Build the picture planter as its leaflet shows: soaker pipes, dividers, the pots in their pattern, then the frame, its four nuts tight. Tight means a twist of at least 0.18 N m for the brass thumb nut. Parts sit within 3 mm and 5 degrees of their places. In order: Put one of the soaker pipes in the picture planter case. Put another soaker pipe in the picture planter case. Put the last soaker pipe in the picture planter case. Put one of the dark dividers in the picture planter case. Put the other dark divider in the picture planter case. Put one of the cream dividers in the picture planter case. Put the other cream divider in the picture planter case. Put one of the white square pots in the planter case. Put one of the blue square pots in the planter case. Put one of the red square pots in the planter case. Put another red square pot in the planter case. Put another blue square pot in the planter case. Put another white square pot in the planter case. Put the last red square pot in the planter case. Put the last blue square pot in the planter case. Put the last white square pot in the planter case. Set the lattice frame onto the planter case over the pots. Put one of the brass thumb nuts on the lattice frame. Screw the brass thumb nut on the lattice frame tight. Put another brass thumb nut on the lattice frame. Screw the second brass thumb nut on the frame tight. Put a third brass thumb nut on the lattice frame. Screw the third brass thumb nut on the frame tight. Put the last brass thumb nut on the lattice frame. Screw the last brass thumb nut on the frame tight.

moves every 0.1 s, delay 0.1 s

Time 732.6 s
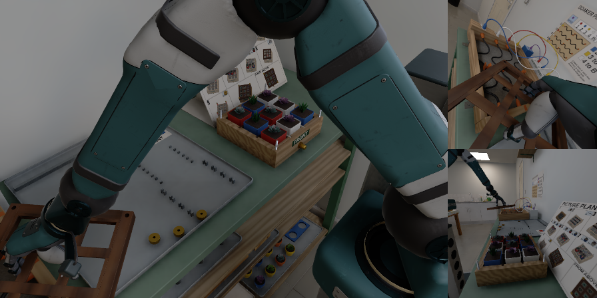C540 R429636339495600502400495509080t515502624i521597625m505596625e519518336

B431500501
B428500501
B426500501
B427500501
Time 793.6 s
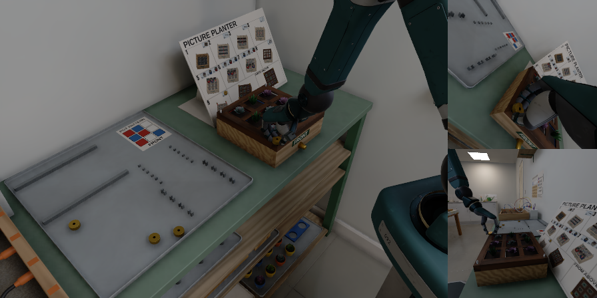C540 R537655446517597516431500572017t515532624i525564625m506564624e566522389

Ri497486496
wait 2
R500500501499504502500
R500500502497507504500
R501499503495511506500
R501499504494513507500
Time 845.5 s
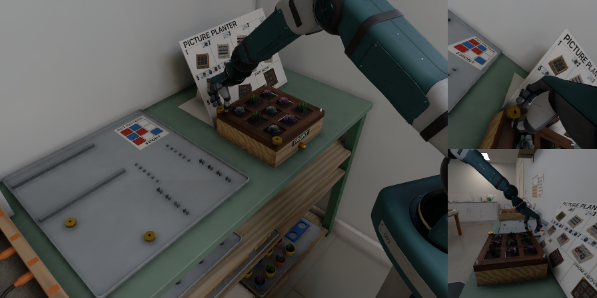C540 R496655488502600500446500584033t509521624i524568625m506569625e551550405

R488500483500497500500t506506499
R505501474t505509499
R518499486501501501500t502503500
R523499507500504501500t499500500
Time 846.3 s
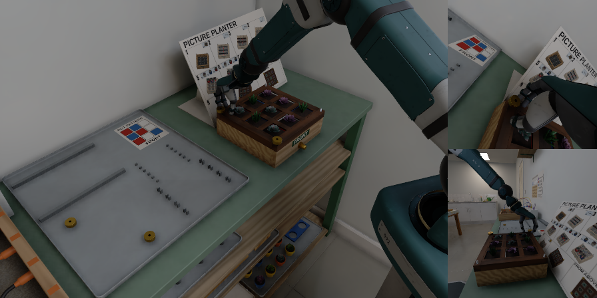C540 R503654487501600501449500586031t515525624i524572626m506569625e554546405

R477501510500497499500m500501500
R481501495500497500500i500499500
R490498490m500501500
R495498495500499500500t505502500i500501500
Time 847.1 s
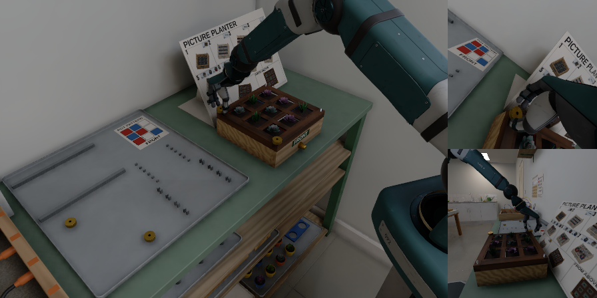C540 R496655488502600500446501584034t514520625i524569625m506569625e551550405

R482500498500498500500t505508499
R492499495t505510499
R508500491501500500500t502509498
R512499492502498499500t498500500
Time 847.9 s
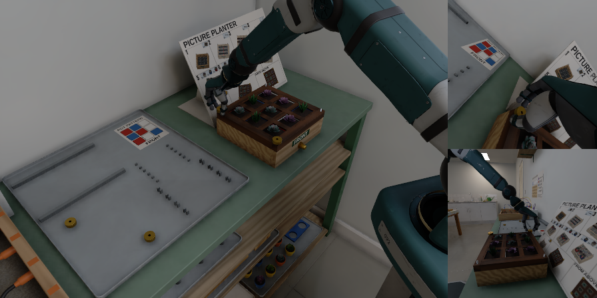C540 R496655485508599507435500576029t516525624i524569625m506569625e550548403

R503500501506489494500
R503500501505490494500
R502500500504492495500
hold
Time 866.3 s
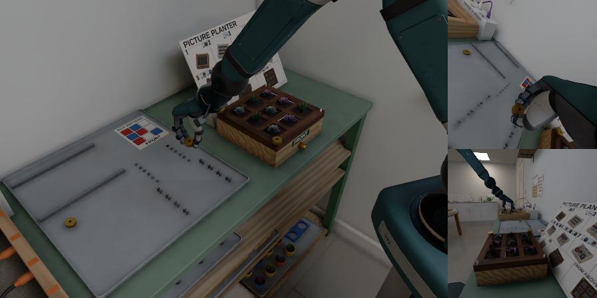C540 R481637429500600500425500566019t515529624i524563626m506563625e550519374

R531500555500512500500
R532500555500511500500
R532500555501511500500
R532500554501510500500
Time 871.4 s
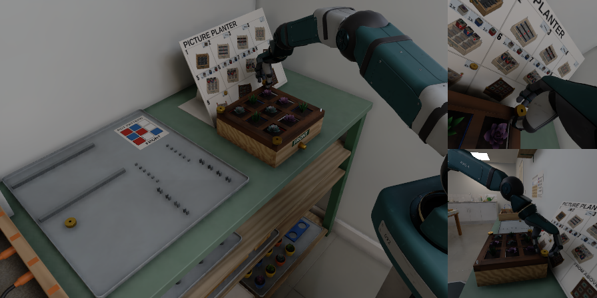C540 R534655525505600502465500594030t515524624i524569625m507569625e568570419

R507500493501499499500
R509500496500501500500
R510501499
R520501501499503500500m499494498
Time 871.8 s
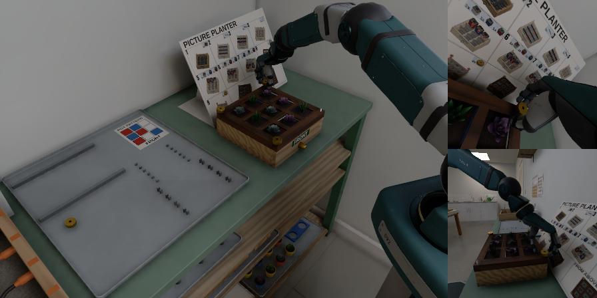C540 R536655524508600504462499592033t515524624i524570625m507574626e569566419

R527501503499504500500i499498500m499493498
R514501513i498493500
R493501522500500500500i498490499m500500501
R480501514500498500500i499496500
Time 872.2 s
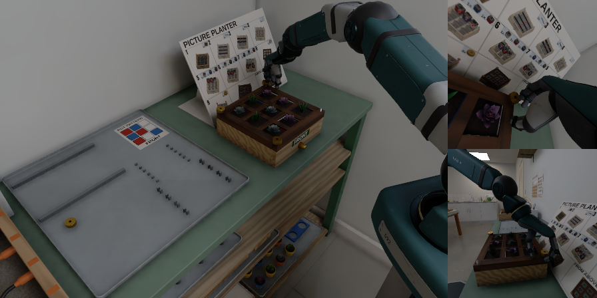C540 R542655527508600503465500594030t515524624i524570626m506567624e571573421

R479501498500497500500i500499500
R479498493501497500500i500501500m500501500
R477498496501497500500
R492500493500499500500t505505500
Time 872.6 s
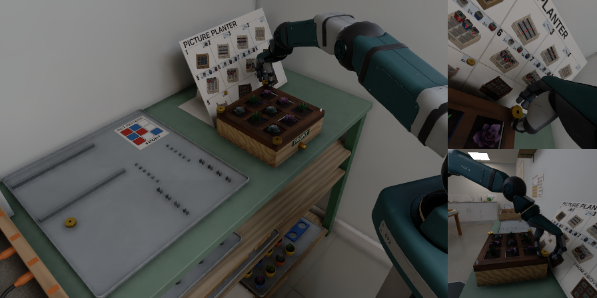C540 R535655528508600503461500592034t511520624i524568625m506569626e568576420

R513500485500501500500t504508500
R520498485500502500500t503506500
R514498493500502500500t501502500
R517501500499503500500t499499500m500496499
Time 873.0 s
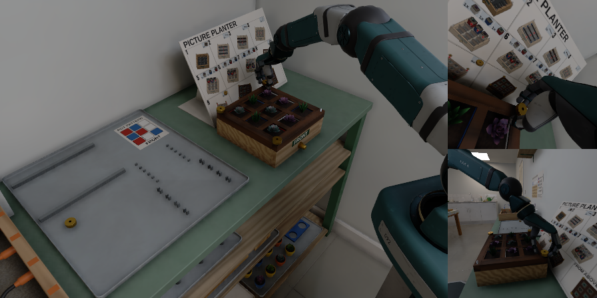C540 R536654524508600504461499592031t516525625i524570625m506573626e568567419

R527501503499504500500m500494499
R517501512i499494499m500495498
R496501522500500500500i499490499m500499500
R479501515500497500500i500496500
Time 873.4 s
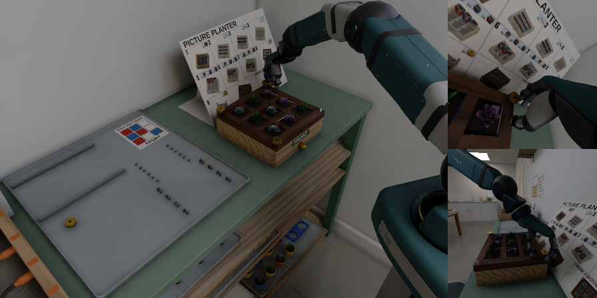C540 R543655526508600503465500594030t516525625i524571626m506569625e571567420

R478501499500497500500i500500501
R479498493501497500500i500501500
R477498496501497500500i500501500
R489500493t505505500
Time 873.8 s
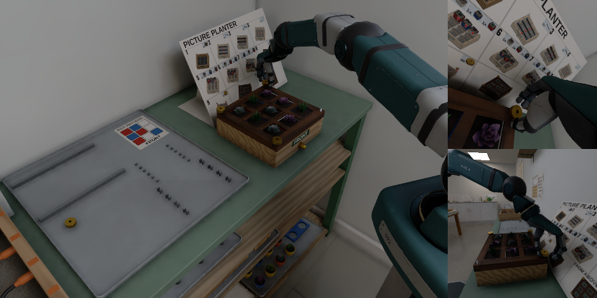C540 R535655528508600503462500592034t511520625i524568626m506569626e568576420

R511500485500501500500t505508499
R520499485500502500500t503507499
R515499493500502500500t500502500
R517501500499503500500t499499500
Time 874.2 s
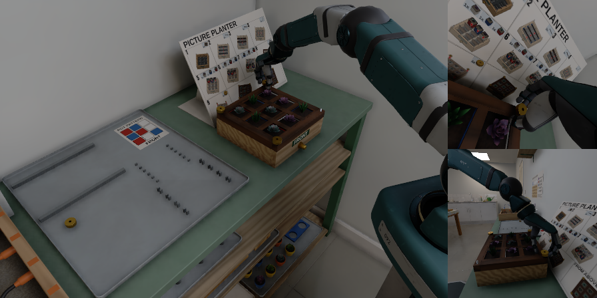C540 R536654524508600504461499592031t517526624i524571626m507574627e569566419

R527501502499504500500t498498500m499494498
R518500511m499494498
R498501522500500500500i498490498m500499499
R480501516500498500500
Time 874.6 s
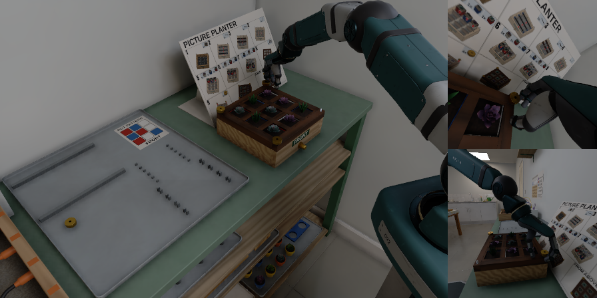C540 R543655526508600503465500594031t515525624i524572626m506569625e571567420

R478501500500497500500i500499500
R479498493501497500500i500501500
R476498496501496500500t504502500
R488500494500498500500i500501500
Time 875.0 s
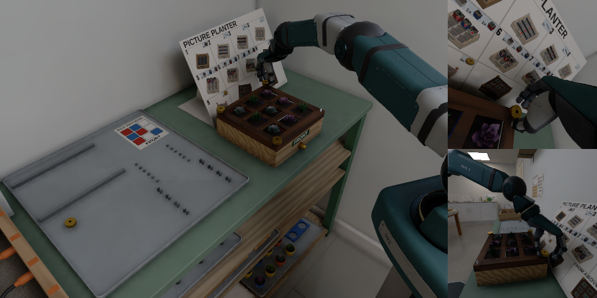C540 R535655528508600503462500592033t511521625i524568625m506569625e568576420

R510500486500501500500t505508499
R520499484t503507499
R515498492500502500500t500502500
R516501500499503500500t499500500
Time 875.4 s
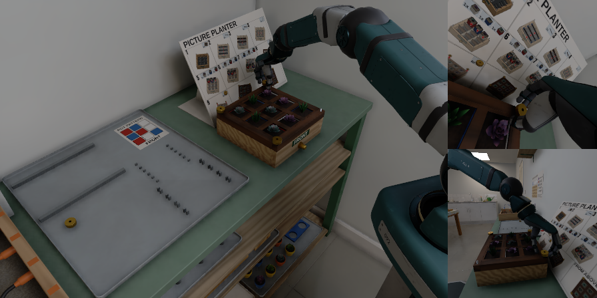C540 R536654524508600504461499592032t517526624i524571626m507574626e569566419

R527501502500504500500m499494499
R520500509500503500500t499499500i499495499m500495499
R499500521i498490499m500499500
R481501518500498500500
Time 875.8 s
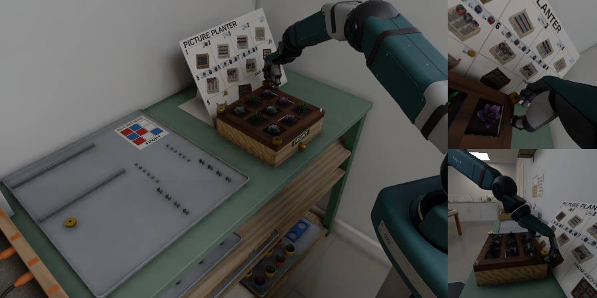C540 R543654527508600503465500594029t515525624i524570625m506568625e571572420

R478502502500497500500i500499500
R479499493500496500500i500501500
R476498495500496500500
R486500494t505504500
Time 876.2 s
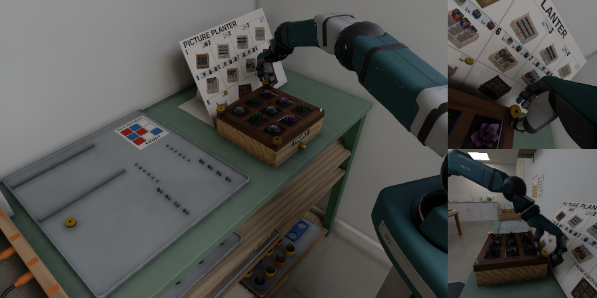C540 R536655528508600503462500592032t511521624i524568625m506569625e568576420

R507500486501501500500t505508499
R519499484t503507499
R516498491500502500500t501502500
R516501499499503500500t499500500
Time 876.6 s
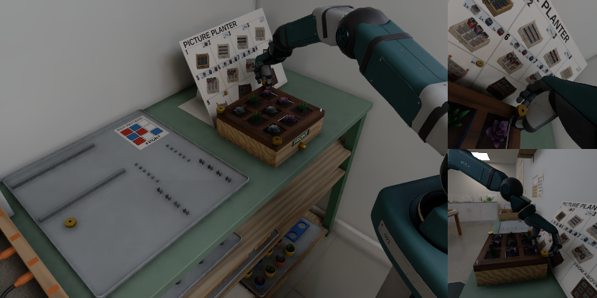C540 R536654524508600505461499592032t516526624i524570625m507574626e569566419

R526501501499504500500i500498500m499494499
R521500508t499499500m500494498
R502501521i499490499m500498499
R483501520500498500500i499493499m500501500
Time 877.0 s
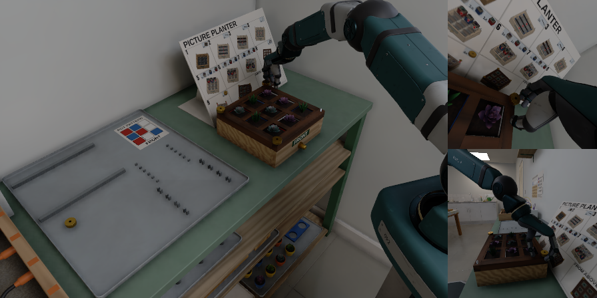C540 R543654525508600504465500594031t515525624i524574626m506569625e571566419

R478502503500497500500i500499500
R479499493500497500500m500501501
R476498495501497500500
R481500497501497500500t504504500i500501500
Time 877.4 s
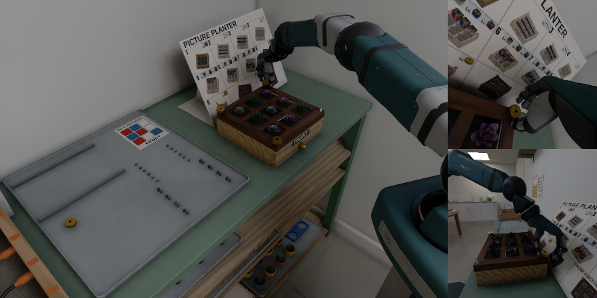C540 R535655528508600503461500592034t511520625i524568626m506570625e567577420

R497500492500500500500t505508500
R512499490t503509499
R516498495500502500500
R511500501t499500500
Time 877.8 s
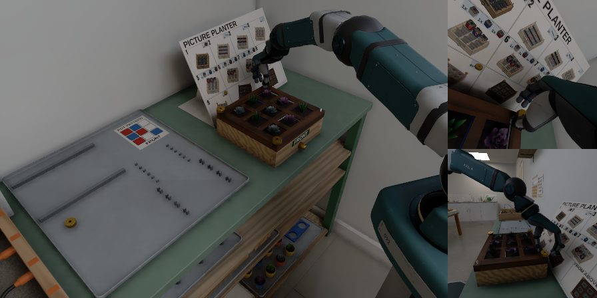C540 R533655526508600503461500592029t516525625i524569626m506569626e567571419

R505501502500501500500t499498500
hold
hold
hold
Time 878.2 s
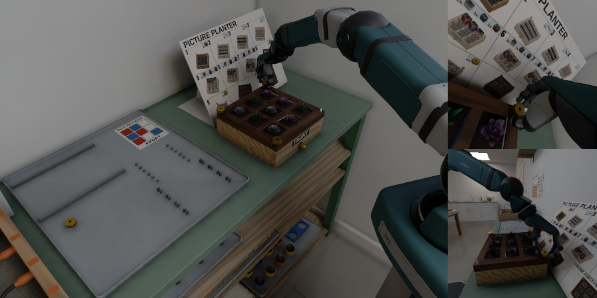C540 R536655526508600504462500592029t516525624i524569626m506569626e569570419

R494500499500499500500
R491499496
R497499493
R506499493
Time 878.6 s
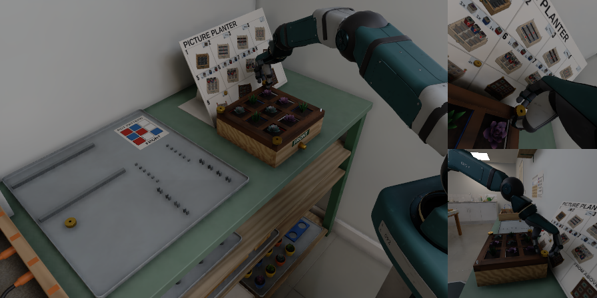C540 R534655525508600504461500592030t516525624i524569626m506569626e568568419

R509500496500501500500
R510501500m500497499
R520501501499503500500m500495498
R528501503499504500500m499494498
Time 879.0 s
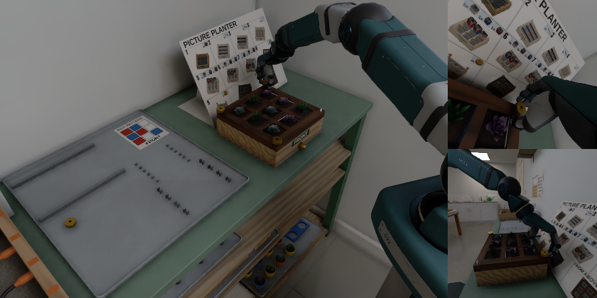C540 R537654524508600504462499592033t516525624i524572626m507573626e570566419

R515501513i499493499
R493501522500500500500i498490498m500499500
R480501514500498500500i500497499m500501500
R479501498500497500500i500501500m500502501
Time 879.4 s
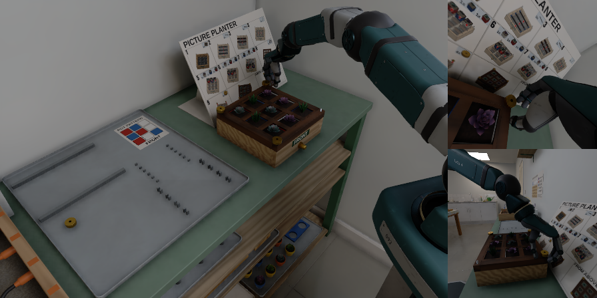C540 R541654529508600503465500594029t516525624i524569625m506568625e571574421

R479498493501496500500
R476498496501496500500
R490500493500499500500t505505500
R512500485500502500500t504509499
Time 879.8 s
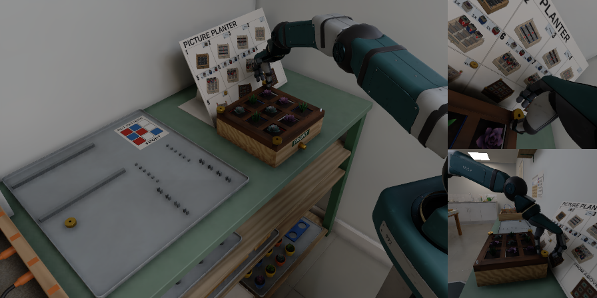C540 R531655528508600504460500592036t514518625i524569625m506570626e567575420

R520499485t502507499
R514498493500502500500t500501500
R516501500499502500500t499499500m500496499
R527501502499504500500i499497500
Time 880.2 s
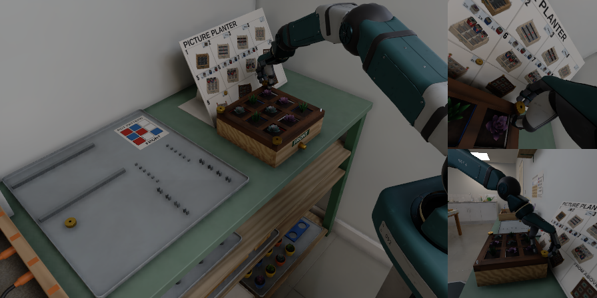C540 R537654524508600504462500592031t516526624i524572626m506574627e569566419

R519501510m501496498
R498501522500500500500i498490499m500499499
R480501518500498500500i500496499
R478501501500497500500i500499500m500501501
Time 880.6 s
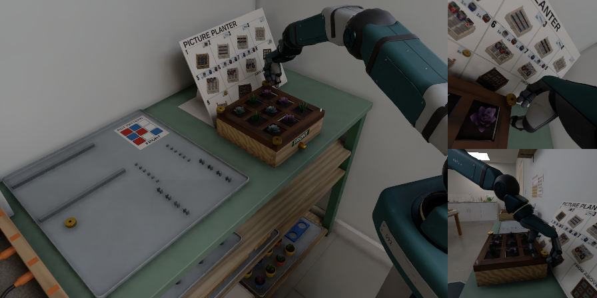C540 R540655530508600503464500593029t515525624i523568625m506568625e570577421

R480498493501497500500i500501500
R476498495501496500500
R486500494500498500500t505504500i500501500
R507500486500501500500t506509500
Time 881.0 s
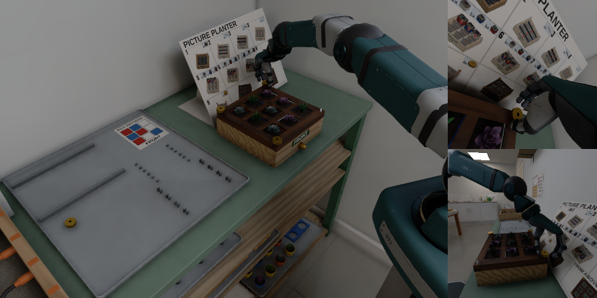C540 R533655528508600503461500592037t511517625i523569625m506569625e567577420

R520499484t504508499
R516498491500502500500t501503500
R515501499499502500500t499500500
R526502501499504500500t498498500
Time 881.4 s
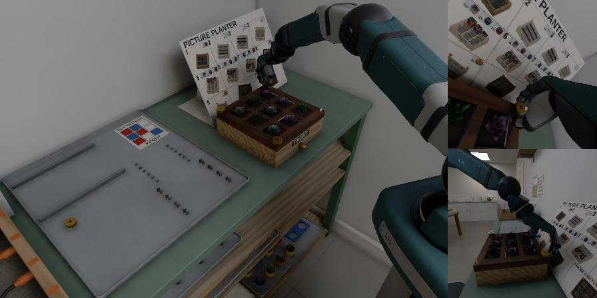C540 R537654524508600504462499592032t517526624i524572626m507574627e569566419

R522501508i499495499m500495498
R503501520i498490499m500499499
R483500520500498500500
R478501504500497500500i500499500
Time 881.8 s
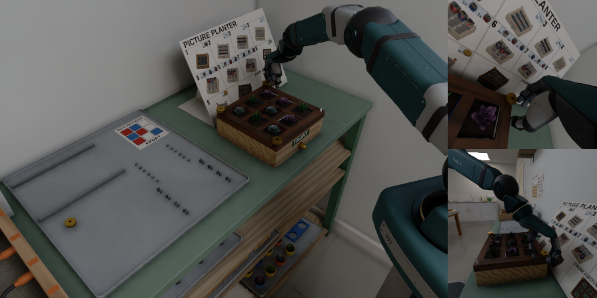C540 R542654528508600503465500594029t515524624i524569625m507568625e571571420

R479499493501496500500i501501500
R477499494501496500500
R483500496t504504500
R502500489500501500500t506508499i500501500
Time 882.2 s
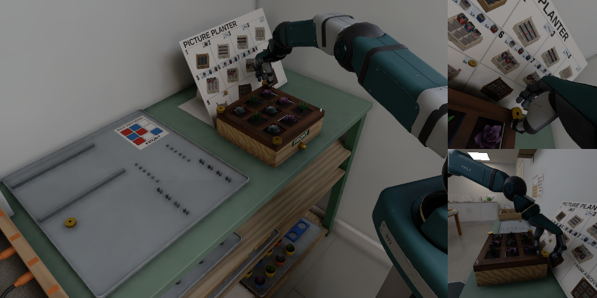C540 R534655528508600503461500592036t511518625i524568625m507569625e568577420

R518499484t504509499
R517498489500502500500
R515500497500502500500t499500500m500499500
R523501501499504500500
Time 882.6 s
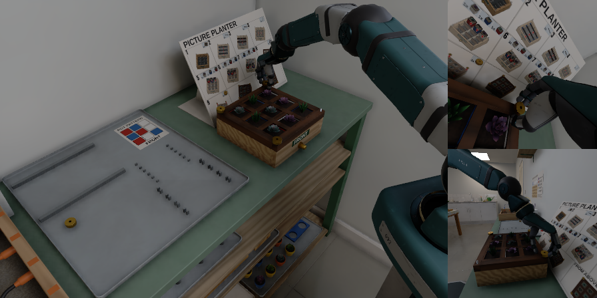C540 R536654524508600504462500592031t517526624i524571626m507573626e569567419

R524501506i499496499m499496499
R507501517t499499500i498491499
R487501522500499500500i498492499
R478501508500497500500i500498500m500500501
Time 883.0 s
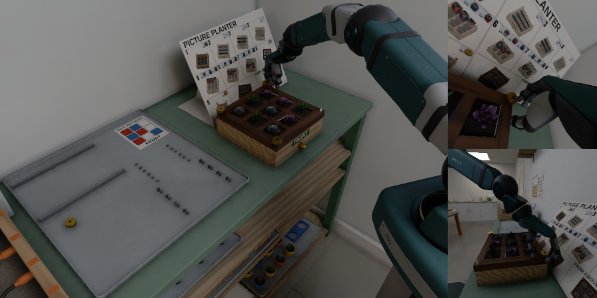C540 R543654527508600503465500594029t516525624i524570625m506569625e571570420

R479500494501497500500i500501500
R478498494501496500500
R480499496t505502500
R497500490500500500500t506506500
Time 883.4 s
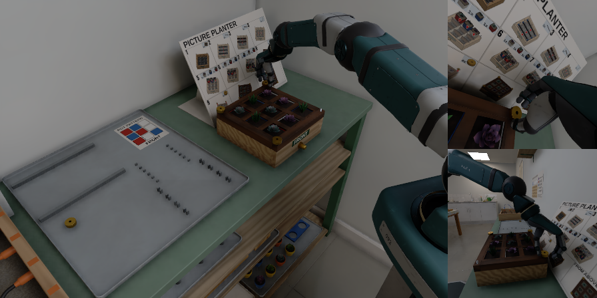C540 R535655528508600503461500592035t511519624i524569625m506569626e568577420

R516499484500502500500t505509499
R519498487t502505500
R514499496500502500500t499501500
R521502501499503500500m500496498
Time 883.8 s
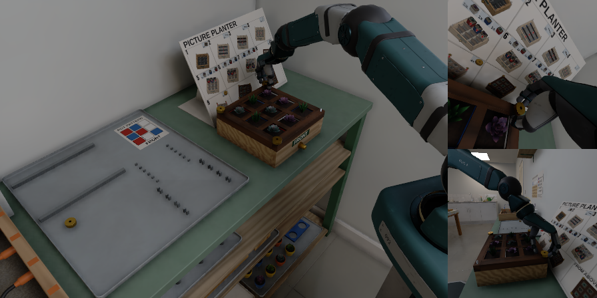C540 R536654524508600504461500592032t517525624i524571625m506573627e569567419

R526501504500504500500i499496500m500496498
R511501515500502500500t499499500i499492499
R490501522499499500500i499491499
R478501512499497500500i500498500
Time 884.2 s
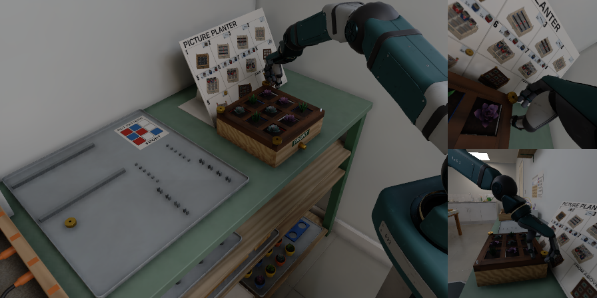C540 R543654527508600504465499594030t515525624i524570626m506569625e571569420

R479500496500497500500i500501500m500501500
R479498493501497500500
R478499496501497500500t505502500
R493500492501499500500
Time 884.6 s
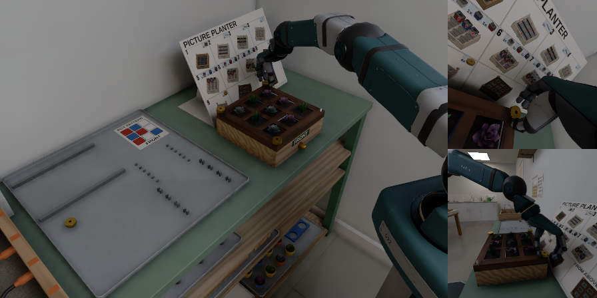C540 R534655528508600503461500592036t511518625i524569625m506570625e567578420

R513500484500502500500t506509499
R519498486t503507499
R514499494500502500500t500502500
R519501501500503500500t498500500m500496499
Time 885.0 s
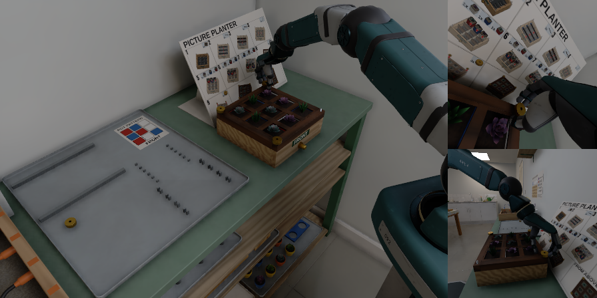C540 R537654524508600504462500592032t517526624i524571626m506573626e569566419

R527501503500504500500i499497500
R515500512t499499500i498493499m500497500
R495501523499500500500i498490499m500499500
R480501515499497499500i500497499
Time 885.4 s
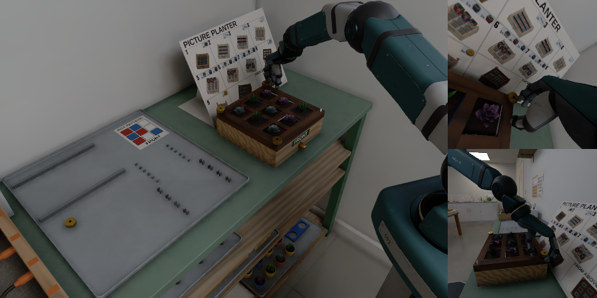C540 R543654526508600504465499594030t515525624i524571626m506569625e571567420

R479501498500497500500i500501500m500501500
R487498492501498500500
hold
R497500499t505503500
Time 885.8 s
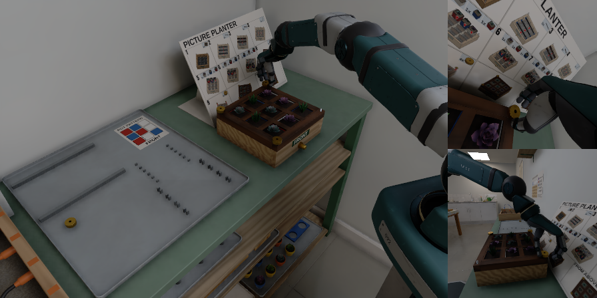C540 R536655528508600503462500593032t512522624i523569625m506569625e569575420

hold
Rt505505500
R498500500500500500500t504506499
R490500502500499500500t504506499
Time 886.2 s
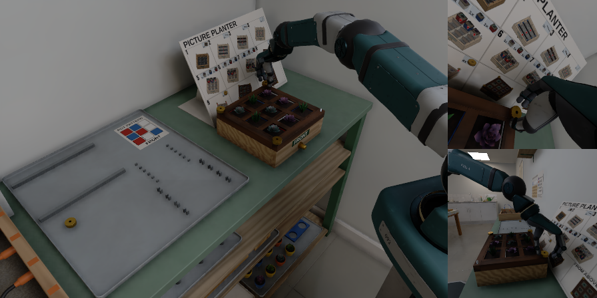C540 R536655528508600503462500592033t514521625i523569625m506570625e569575420

R482500502500498500500t504507499
R488500497t504510499
R503500490t503512499
R511499490501499499500t500505499
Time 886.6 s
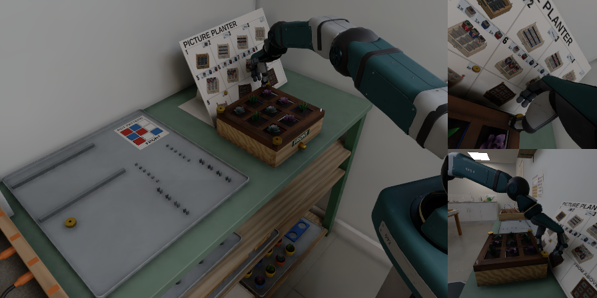C540 R531655528508600503460501592031t518524624i523569625m506570625e567577420

R508499494502496497500t499501500
R504501499503492494500t497497500
R504501501504490493500t497496500
R505500500503491493500
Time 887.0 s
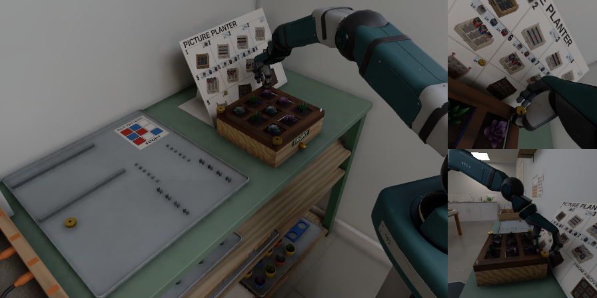C540 R534655525512599507455500589026t517528624i523569625m506570625e568569419

R504500500503493495500t499497500
R502500501502496497500
hold
R500500500500499499500
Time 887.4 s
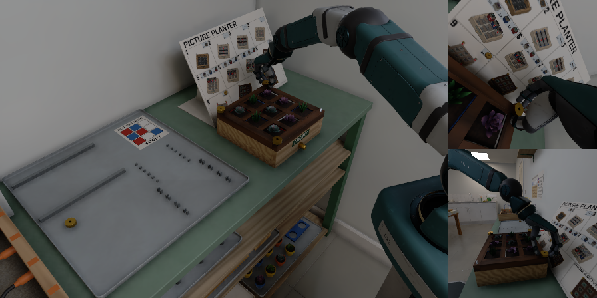C540 R536655526519597513446500584030t515524624i523569625m506570625e568568419

hold
R500500499500500500500
hold
hold
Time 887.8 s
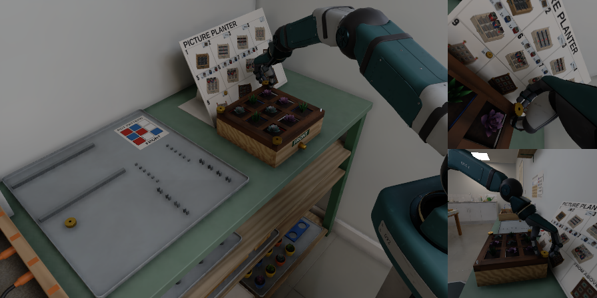C540 R536655526519597513445500584031t515524624i523569625m506570625e568568419

Rt500503500i500498500m500497500
Rt500504500i500496500m500496500
Rm500496500
R500500500t500503500i500501500m500495500
